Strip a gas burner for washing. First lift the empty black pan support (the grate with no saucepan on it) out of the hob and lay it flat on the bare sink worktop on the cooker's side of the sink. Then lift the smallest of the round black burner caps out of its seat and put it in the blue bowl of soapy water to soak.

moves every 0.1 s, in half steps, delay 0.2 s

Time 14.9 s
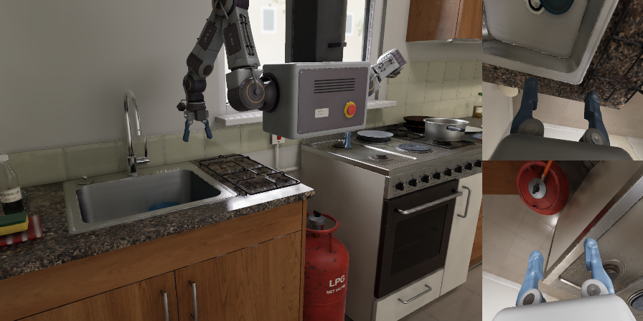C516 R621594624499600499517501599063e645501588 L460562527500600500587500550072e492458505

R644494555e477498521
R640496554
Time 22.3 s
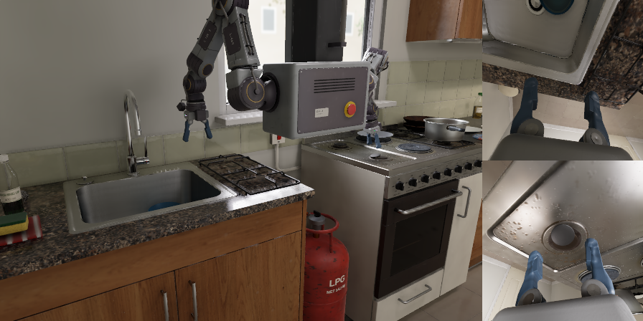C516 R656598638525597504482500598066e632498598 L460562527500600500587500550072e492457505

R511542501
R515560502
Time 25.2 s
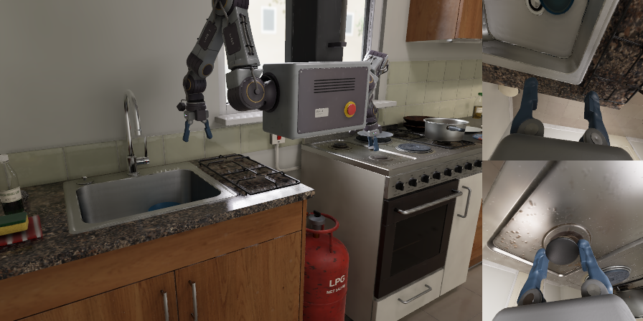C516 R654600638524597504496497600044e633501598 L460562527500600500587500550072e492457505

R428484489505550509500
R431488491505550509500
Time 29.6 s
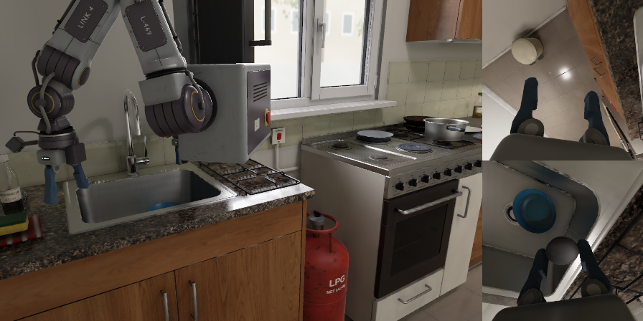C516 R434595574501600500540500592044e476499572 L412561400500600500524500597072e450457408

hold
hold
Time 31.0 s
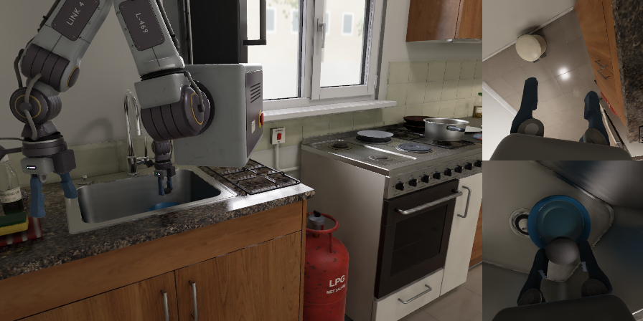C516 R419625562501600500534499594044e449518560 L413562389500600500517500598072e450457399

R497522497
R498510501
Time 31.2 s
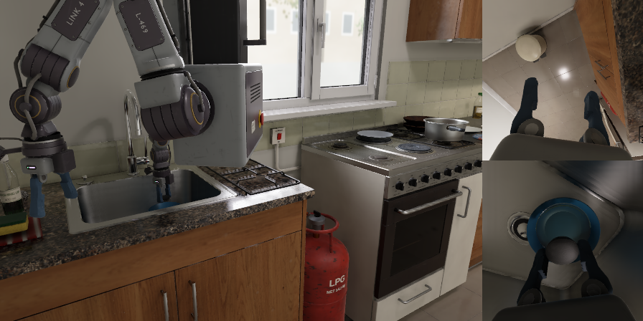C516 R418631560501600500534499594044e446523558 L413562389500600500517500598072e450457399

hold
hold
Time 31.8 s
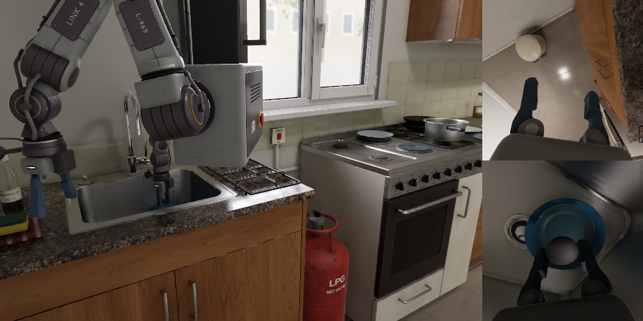C516 R417634560500600500534500594044e445525557 L413562389500600500517500598072e450457399

R507582502
R507578502
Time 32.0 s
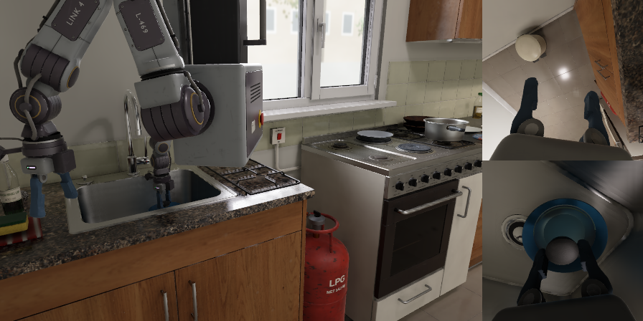C516 R418637560501600500534500594044e445527556 L413562389500600500517500598072e450457399

R504562501499500502500
R502538499
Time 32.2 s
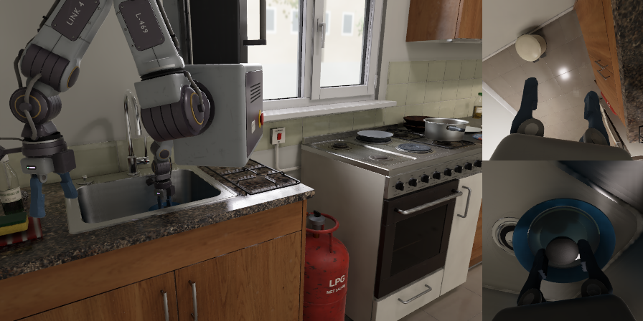C516 R418644561501600500535500594044e444533554 L413562389500600500517500598072e450457399

R501522502
hold
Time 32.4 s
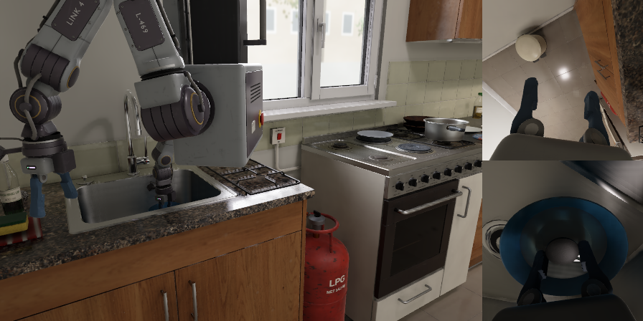C516 R418649560500600500535500594044e444538552 L413562389500600500517500598072e450457399

hold
R500504500
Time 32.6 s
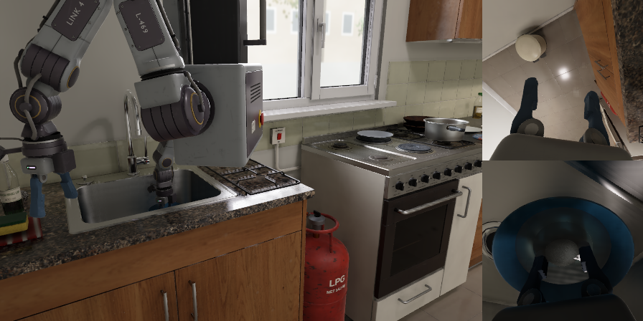C516 R418650561500600500535500594044e444540551 L413562389500600500517500598072e450457399

R500504500500500500500
hold
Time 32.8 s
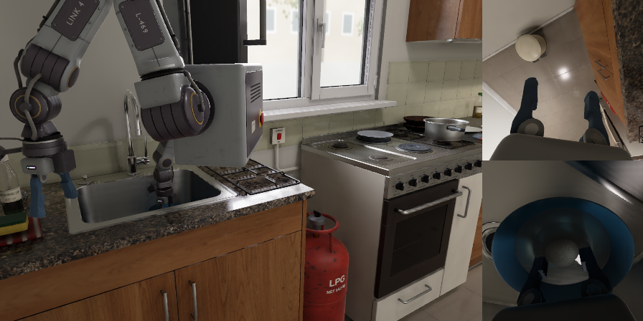C516 R418650561500600500535500594044e444541551 L413562389500600500517500598072e450457399

hold
R500500500
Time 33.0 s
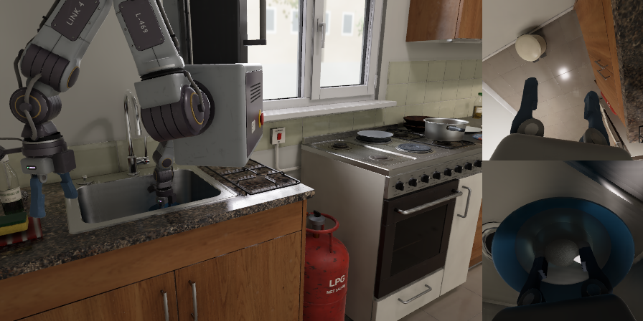C516 R418650561500600500535500594044e444541551 L413562389500600500517500598072e450457399

hold
hold
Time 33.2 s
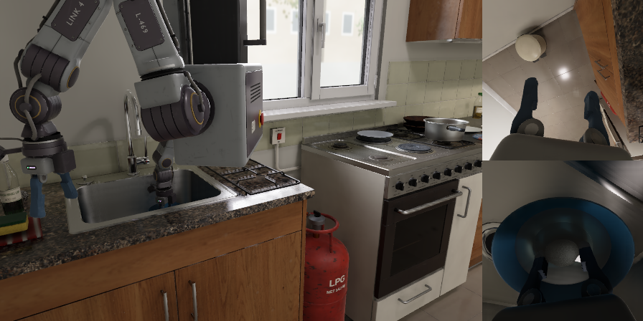C516 R418650561500600500535500594044e444541551 L413562389500600500517500598072e450457399

hold
hold
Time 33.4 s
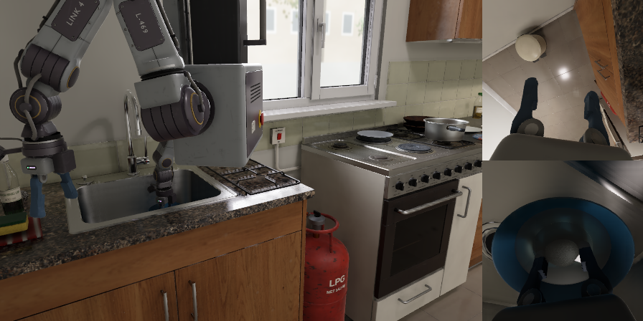C516 R418650561500600500535500594044e444541551 L413562389500600500517500598072e450457399

hold
hold
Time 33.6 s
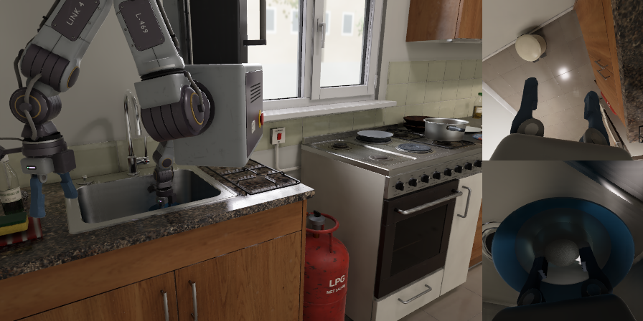C516 R418650561500600500535500594044e444541551 L413562389500600500517500598072e450457399

hold
R500500500500500500510
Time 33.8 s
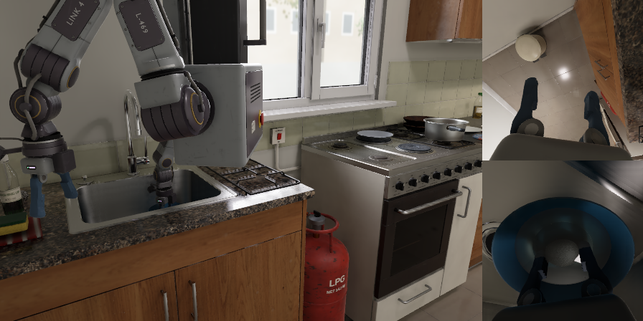C516 R418650561500600500535500594044e444541551 L413562389500600500517500598072e450457399

hold
hold
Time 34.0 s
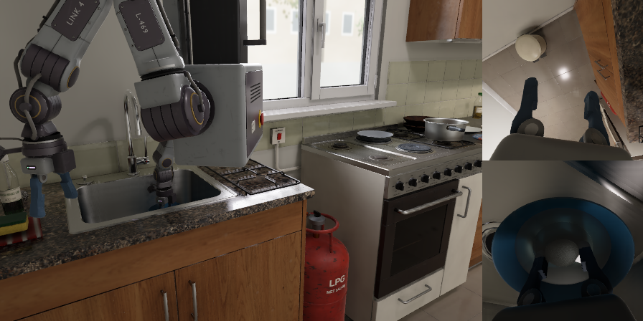C516 R418650561500600500535500594044e444541551 L413562389500600500517500598072e450457399

hold
R500498500
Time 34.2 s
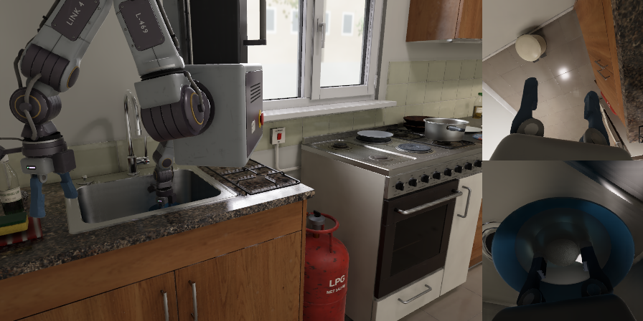C516 R418650561500600500535500594053e444541551 L413562389500600500517500598072e450457399

R500486500
R500468500
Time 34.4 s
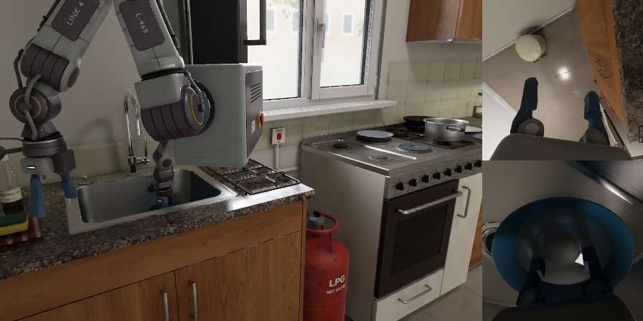C516 R418650561500600500535500594054e444541551 L413562389500600500517500598072e450457399

R500438500
R501410502500500500518
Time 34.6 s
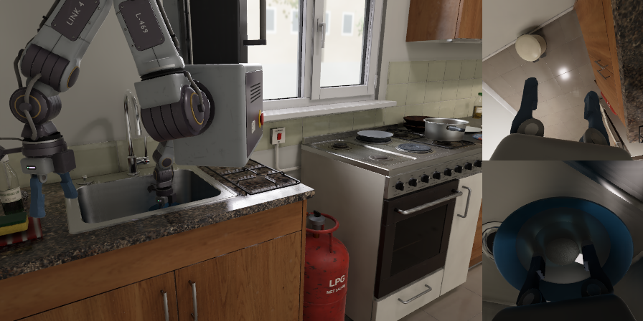C516 R418649561500600500535500594054e444540551 L413562389500600500517500598072e450457399

R503384503
R510370507
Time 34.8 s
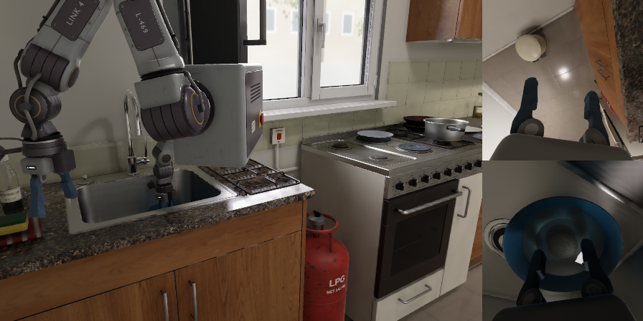C516 R418645561500600500535500594054e444536553 L413562389500600500517500598072e450457399

R520364513
R527366515
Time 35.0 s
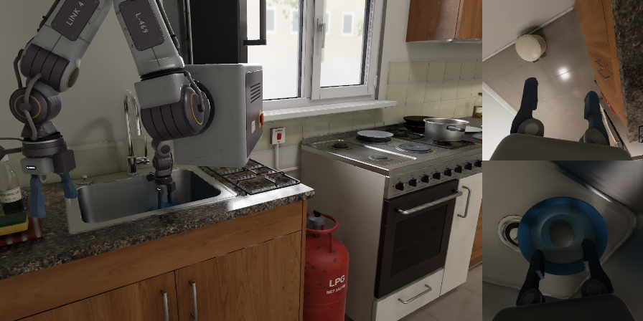C516 R419635561499600500535500594060e445528556 L413562389500600500517500598072e450457399

R525370514e567406531
R519380509e565420523
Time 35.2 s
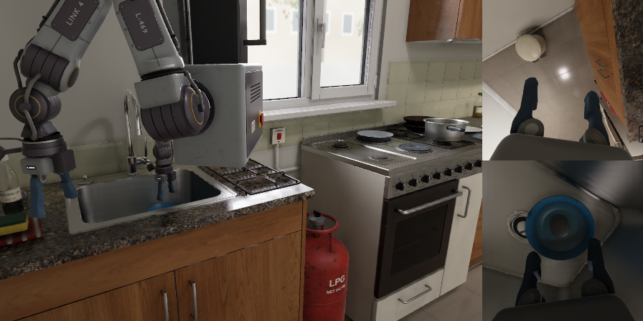C516 R420624562499600500535500594072e449519560 L413562389500600500517500598072e450457399

R511402503e552440514
R507426502
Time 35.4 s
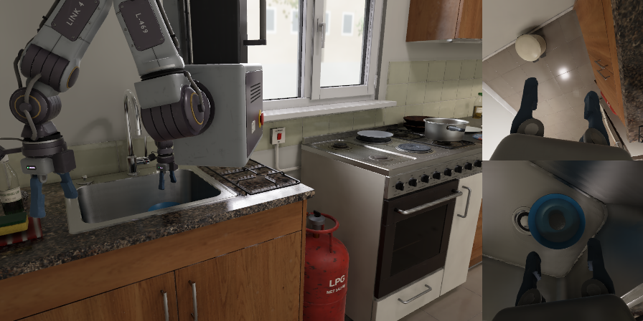C516 R422614563499600500535500594072e454511563 L413562389500600500518500598072e450457399

R504456499
hold
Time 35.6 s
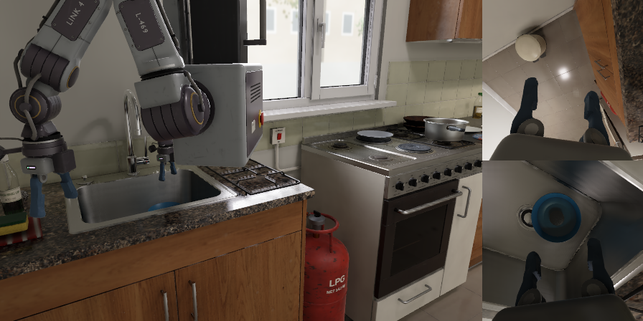C516 R423606564499600500535500594072e459505564 L413562389500600500517500598072e450457399

R500492500
hold
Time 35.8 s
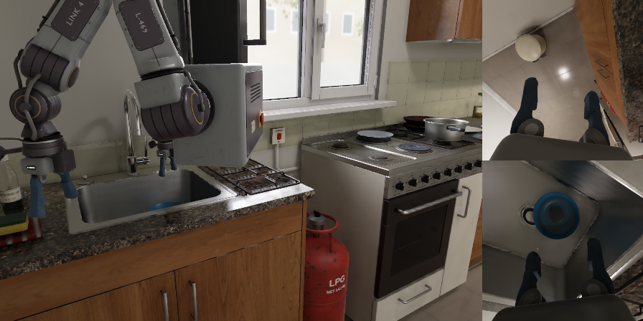C516 R423603564499600500535500594072e462502564 L413562389500600500517500598072e450457399

hold
hold
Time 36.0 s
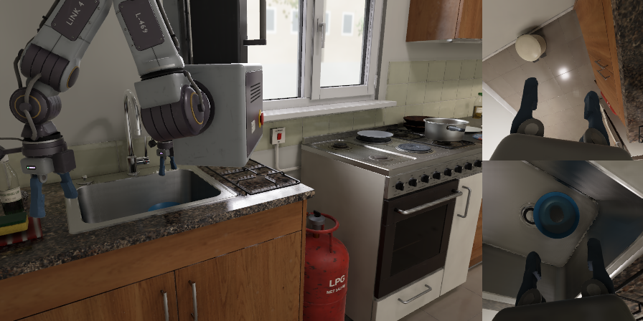C516 R423602563500600500535500594072e462502564 L413562389500600500517500598072e450457399

hold
hold
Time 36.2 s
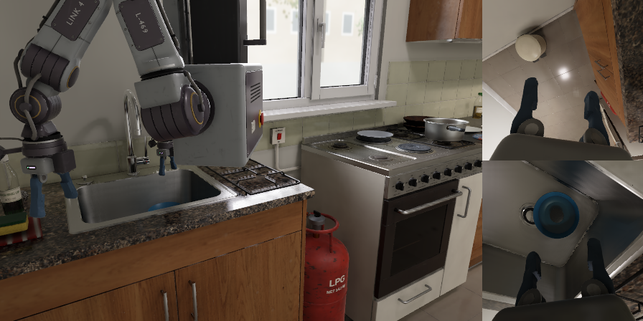C516 R423602564500600500535500594072e462502564 L413562389500600500517500598072e450457399

hold
hold
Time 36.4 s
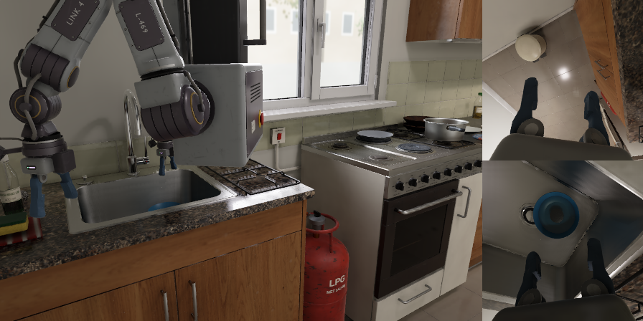C516 R423602564500600500535500594072e462502564 L413562389500600500517500598072e450457399

hold
hold
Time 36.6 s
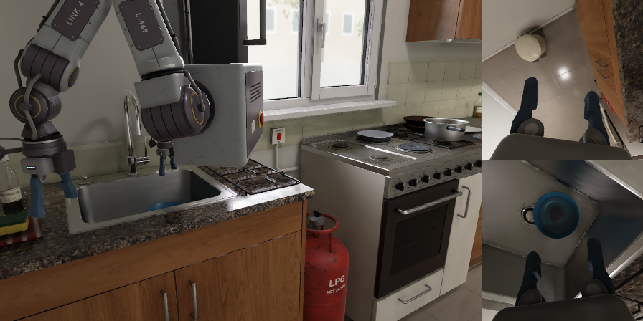C516 R423602564500600500535500594072e462502564 L413562389500600500517500598072e450457399

hold
hold
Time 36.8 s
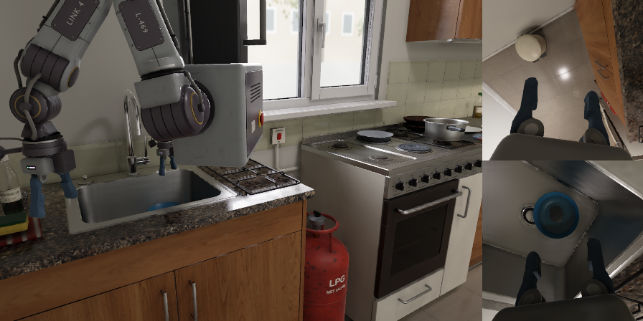C516 R423602564500600500535500594072e462502564 L413562389500600500517500598072e450457399

hold
hold
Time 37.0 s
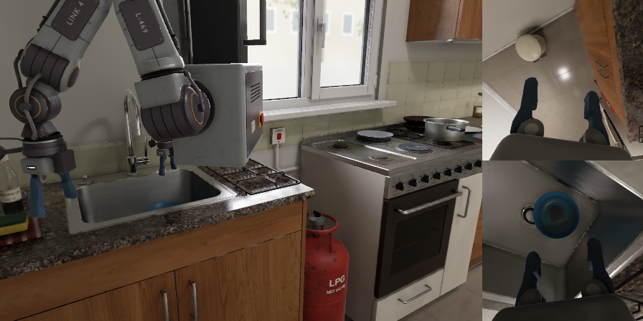C516 R423602564500600500535500594072e462502564 L413562389500600500517500598072e450457399

hold
hold
